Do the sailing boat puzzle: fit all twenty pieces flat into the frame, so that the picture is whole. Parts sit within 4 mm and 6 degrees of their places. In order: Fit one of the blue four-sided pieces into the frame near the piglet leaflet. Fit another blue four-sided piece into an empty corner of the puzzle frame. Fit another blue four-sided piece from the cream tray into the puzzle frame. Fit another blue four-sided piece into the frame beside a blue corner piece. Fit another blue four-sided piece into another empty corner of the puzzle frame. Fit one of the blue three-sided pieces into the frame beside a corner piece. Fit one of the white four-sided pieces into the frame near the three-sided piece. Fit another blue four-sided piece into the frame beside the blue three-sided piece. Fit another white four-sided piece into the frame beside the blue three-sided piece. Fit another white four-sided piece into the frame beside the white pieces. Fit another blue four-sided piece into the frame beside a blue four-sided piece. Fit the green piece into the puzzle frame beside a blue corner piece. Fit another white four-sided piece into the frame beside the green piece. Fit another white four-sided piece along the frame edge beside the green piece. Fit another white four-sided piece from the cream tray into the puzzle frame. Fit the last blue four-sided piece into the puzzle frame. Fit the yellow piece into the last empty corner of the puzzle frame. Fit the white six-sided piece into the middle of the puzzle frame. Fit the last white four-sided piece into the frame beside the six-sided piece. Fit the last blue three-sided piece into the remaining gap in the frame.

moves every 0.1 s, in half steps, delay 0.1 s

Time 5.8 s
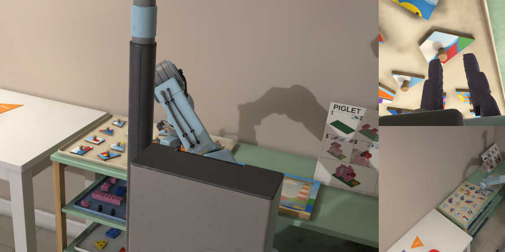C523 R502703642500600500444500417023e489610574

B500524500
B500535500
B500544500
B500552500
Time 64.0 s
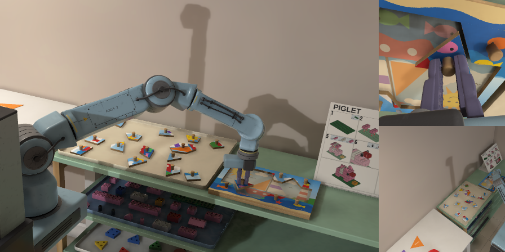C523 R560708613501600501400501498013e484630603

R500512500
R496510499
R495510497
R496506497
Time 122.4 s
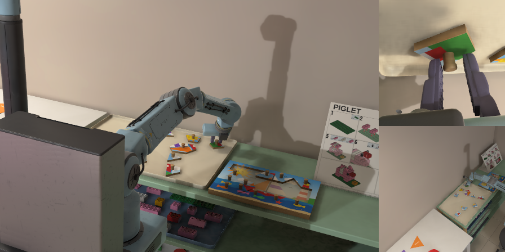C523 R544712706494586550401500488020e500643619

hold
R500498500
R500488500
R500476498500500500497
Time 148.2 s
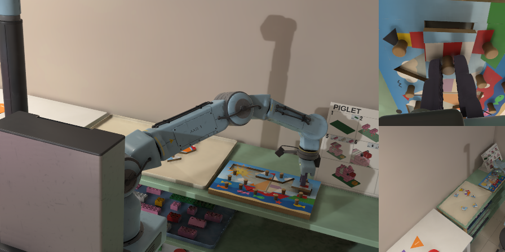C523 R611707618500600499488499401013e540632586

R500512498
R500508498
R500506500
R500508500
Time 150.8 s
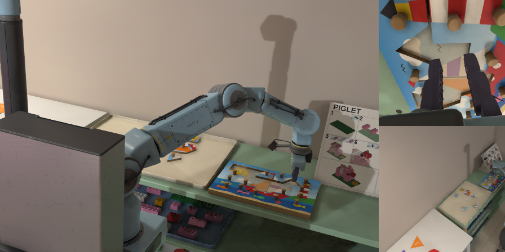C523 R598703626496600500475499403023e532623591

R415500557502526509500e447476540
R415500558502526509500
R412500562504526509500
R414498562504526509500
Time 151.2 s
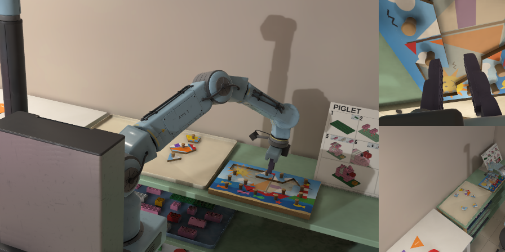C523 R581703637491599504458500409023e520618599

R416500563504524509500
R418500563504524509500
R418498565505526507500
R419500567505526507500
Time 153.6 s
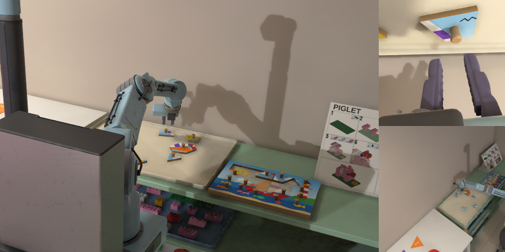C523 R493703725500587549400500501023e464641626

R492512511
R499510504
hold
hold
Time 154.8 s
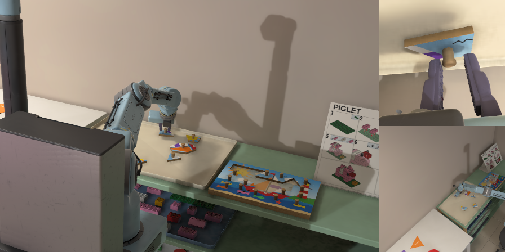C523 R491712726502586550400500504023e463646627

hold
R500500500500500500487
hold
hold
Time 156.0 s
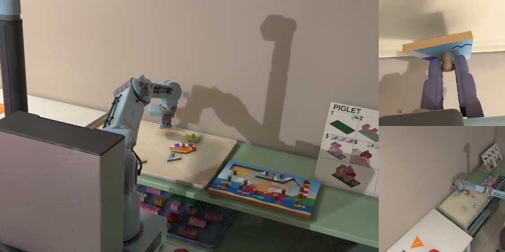C523 R492703726502586550400500504013e463640626

R500488500
hold
hold
hold
B500496500
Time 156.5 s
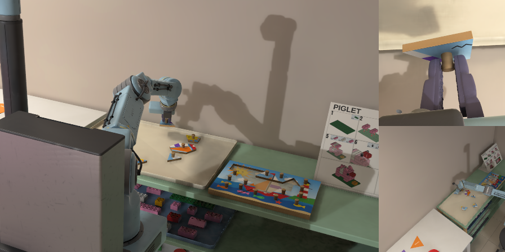C523 R492701726502586550400500504013e462639626

B500484500
B500471500
B500464500
B500469500
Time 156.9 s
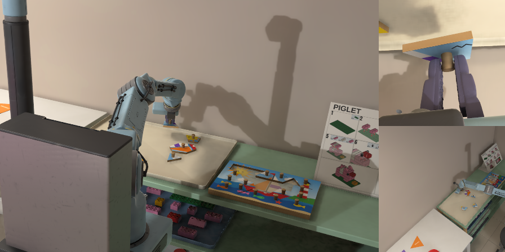C523 R502701722502586550400500504013e472639622

B500483501
hold
hold
hold
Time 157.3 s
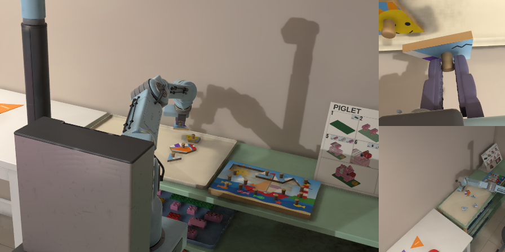C523 R505701720502586550400500504013e476639620

hold
hold
R501498496500494500500
R504496493500488500500
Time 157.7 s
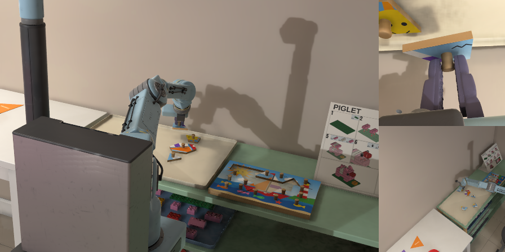C523 R505701721502587550400500503013e476638620

R509496485500480500500
R513498478500468500500
R515498468500456502500
R519498457500448502500
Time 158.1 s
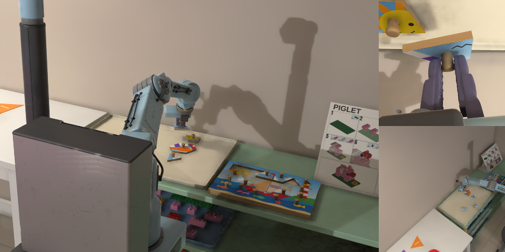C523 R508701715490587549402501479013e482632619

R523498447500444502500
R524498442500442502500
R529500436500440500500
R532500431500440500500
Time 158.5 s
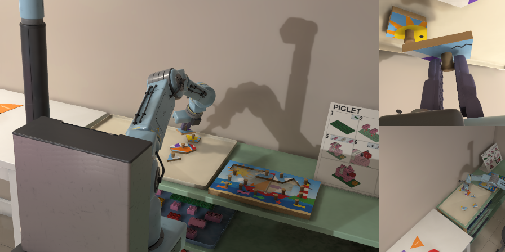C523 R513701703470587540420501439013e494625615

R537498428498442502500
R542500425498442502500
R546500422500442500500
R551500416500442500500
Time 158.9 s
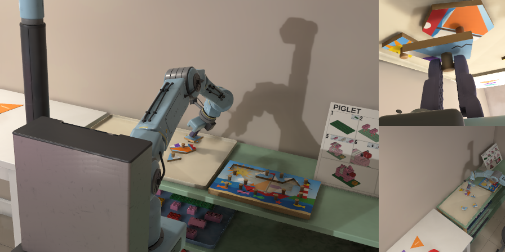C523 R522700686456587523454501411013e507622611

R558500414498440500500
R562500414498442500500
R569500412498442500500
R577500409498440500500
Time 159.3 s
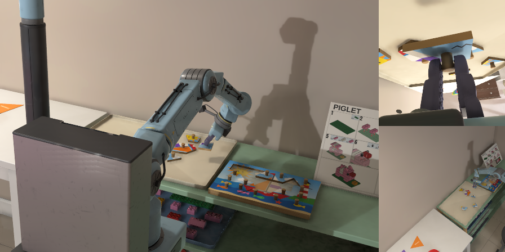C523 R535700667451587502497500400013e519621606

R583502413498440500500
R587502413498442500500
R593502414498442498500
R598500418498442498500
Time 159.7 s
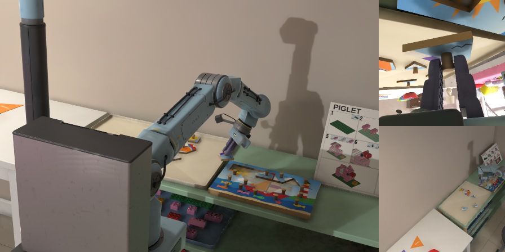C523 R553700648455587480541500409013e529624600

R606500419498440498500
R609502424500442500500
R610502430500442500500
R609504436498444498500
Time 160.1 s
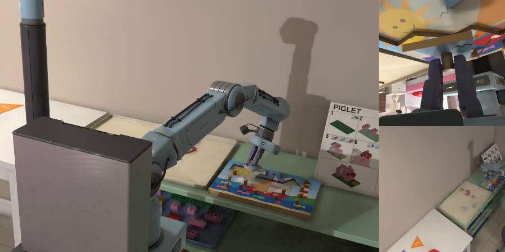C523 R574700634466587464573500431013e539631595

R594506447498452498500
R577508460500462498500
R554510474500474498500
R533512486500486498500
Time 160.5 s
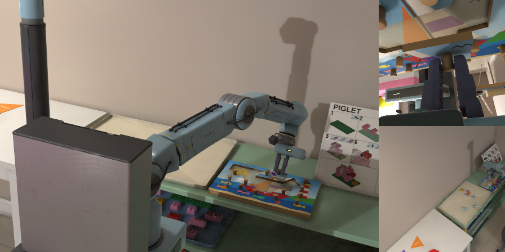C523 R592702623481587455591499459013e545638592

R515510495500494500500
hold
hold
hold
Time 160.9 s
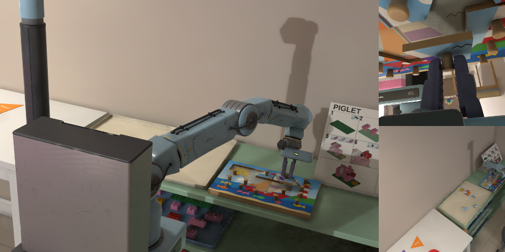C523 R595703622483587454593499463013e546640592

R498510500
R496518499
R496520499
R500518500502498498500
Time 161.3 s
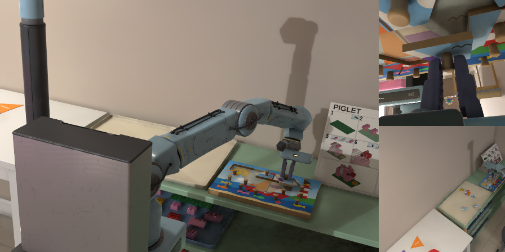C523 R595706622483587454593499463013e545641592

R500514500
R500508500500500500500
R500506500
R500506500
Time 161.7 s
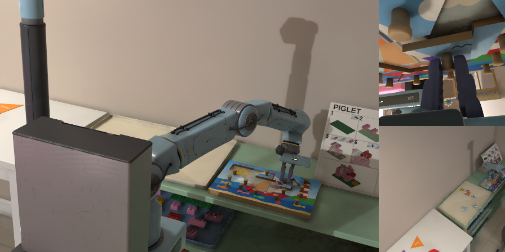C523 R595708622483588455593499463013e546641592

R500508498
R503510496
hold
R500502498
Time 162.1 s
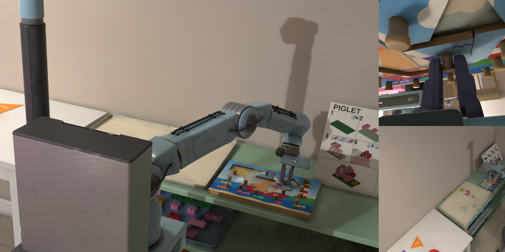C523 R595710621483587455593499463013e546642592

hold
hold
R500502500500500500510
R500502500500500500509
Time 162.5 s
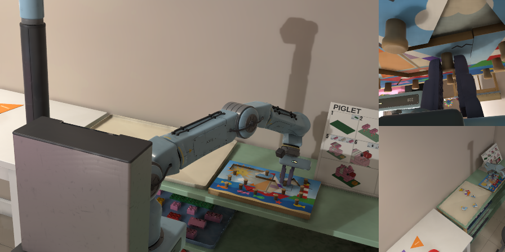C523 R595710621483588455593499463013e546642592

hold
hold
R500498500
R498496500
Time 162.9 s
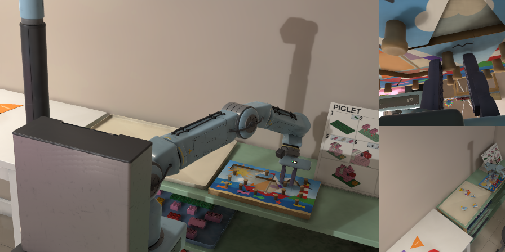C523 R595710621483588455593499463022e546642592

R496494501
R498488502
R498482502
R487474504500504500500
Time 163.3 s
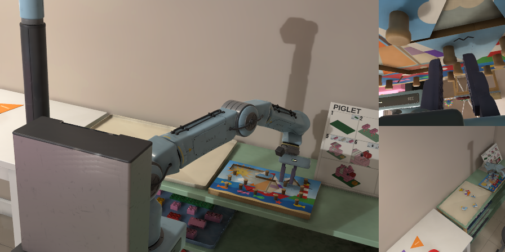C523 R595708621483588455593499463022e545640592

R472470509502510500500
R450478516504520499500
R426488524505528497500
R404494534505536495500
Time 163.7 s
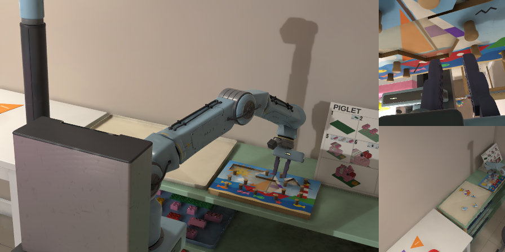C523 R584703625478589460587499451022e541627593

R387498543507544493500
R380500547507550493500
R380500549507552493500e436440516
R386500549508552491500
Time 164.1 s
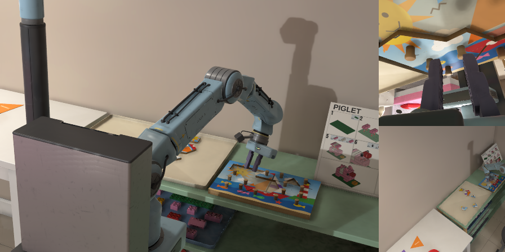C523 R558703635471592475564499423022e528613596

R393500548506552491500
R397500545504552491500
R402500544504552491500
R406500542504550491500
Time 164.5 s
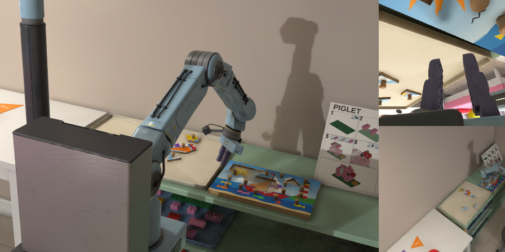C523 R536703645471595490529499404022e513603599

R409502539502550488500
R411502535500552488500
R414500532500552490500
R419500529498550489500
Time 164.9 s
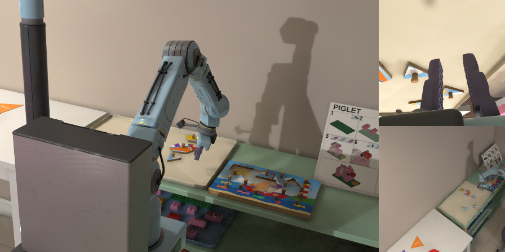C523 R516704654478597502490500400022e496598602

R420500525498550489500
R418500520496550489500
R419500516496552489500
R420502513494552489500
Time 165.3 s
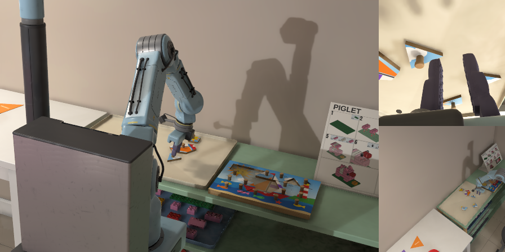C523 R498704658487599507453500412022e476597603

R419502508494552491500
R416502504493552493500
R416502502491552492500
R423500499491546492500
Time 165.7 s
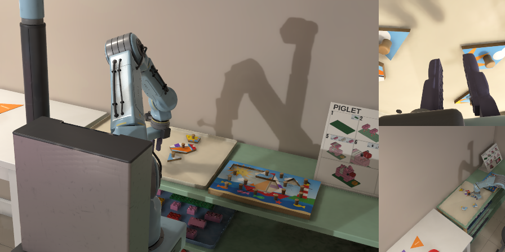C523 R478704660497600504420500440022e454600602

R427502498493542495500
R442504496495532495500
R460510498495522497500
R478512498496512499500
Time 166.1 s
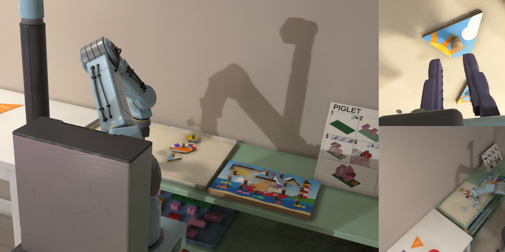C523 R466705659500600500409500458022e439604600

R492512498500506500500
R498508500
R498504500500500500500
hold
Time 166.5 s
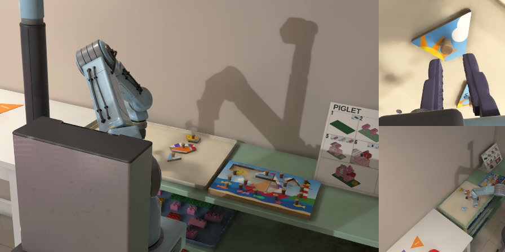C523 R465707659500600500408500461022e438605601

hold
R503508496
R505518493
R505526493
R503528496
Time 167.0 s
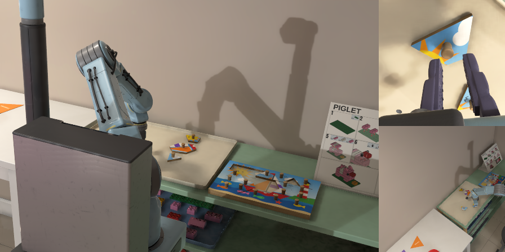C523 R466709658500600500408500460022e439607602

R500522500
R500512500500500500488
hold
R500502500
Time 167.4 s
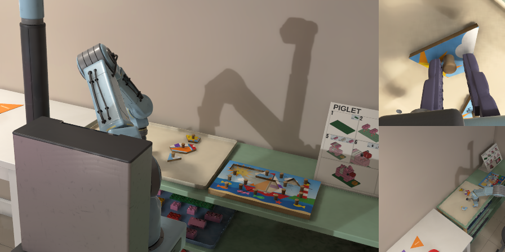C523 R466713658500600500408500460015e439609603

hold
R500498500
R500488500
R500476500500500500497
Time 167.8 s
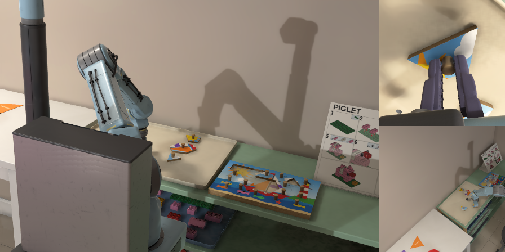C523 R466712658500600500408500460013e439608602

R502462500500498500497
R508454500500494500506
R523458498500486500500
R542470496500476500500
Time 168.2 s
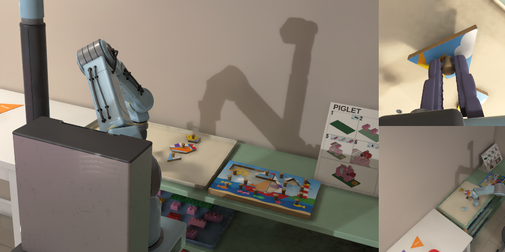C523 R467704658500600500410500457013e441602600

R567484493498462502500
R587494491498450502500
R602500490500442500500
R611500487500436500500
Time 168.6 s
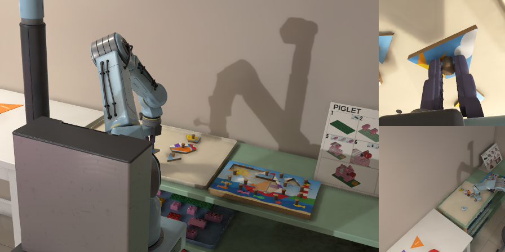C523 R484701656500600499428500431013e456598602

R617500487500432500500
R616500489500432502500
R619498487500432500500
R618500489500432500500
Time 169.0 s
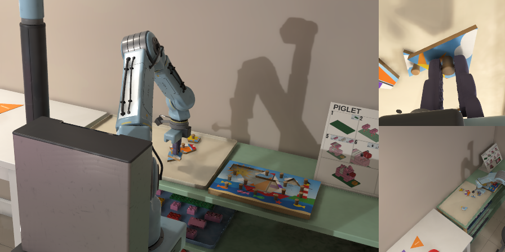C523 R509701653500600499471499404013e479596602

R618500489500432500500
R621500487500432500500
R618500489500432500500
R618500491502432500500
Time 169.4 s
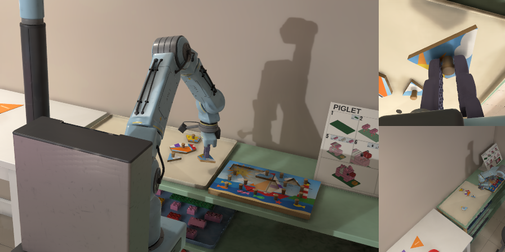C523 R536701650501600499522499403013e501598600

R616500491502432498500
R608500489500436498500
R593502492500446498500
R575508494500458500500
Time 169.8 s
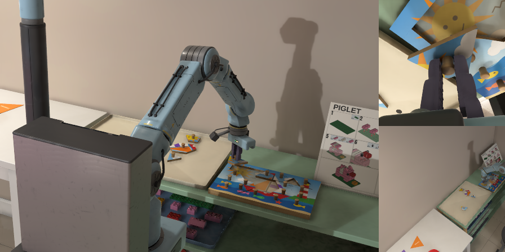C523 R561701648502600500566498425013e520604596

R550510496502470500500
R527512497502482500500
R512506500
R504504501
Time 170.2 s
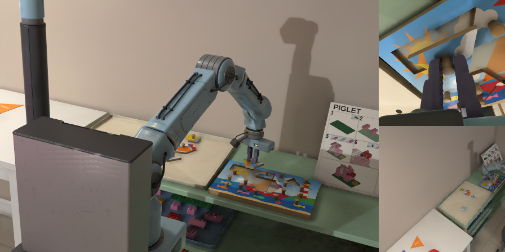C523 R570704647502600501580499440013e526608594

hold
hold
R500510500
R500520500500500498500
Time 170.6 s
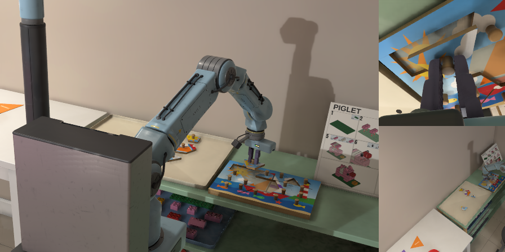C523 R571705647502600501580499440013e526608594

R500524500
R498520500
R500516500
R502512500
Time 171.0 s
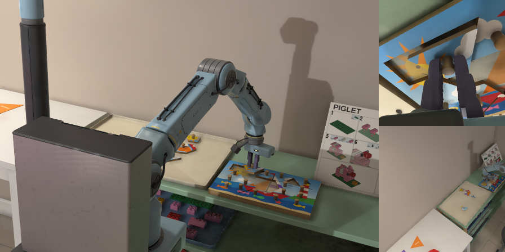C523 R570709647503600501580498440013e527611595

R504510501
R507510504
R505508503
R502504500500500500510
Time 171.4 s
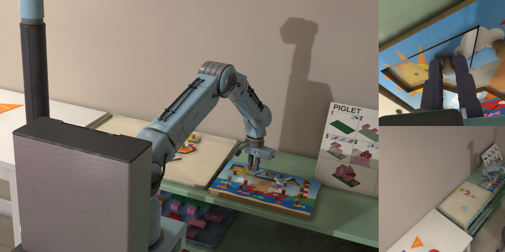C523 R572711647503600501580498440013e528613596

R500502500
hold
hold
hold
R498496502
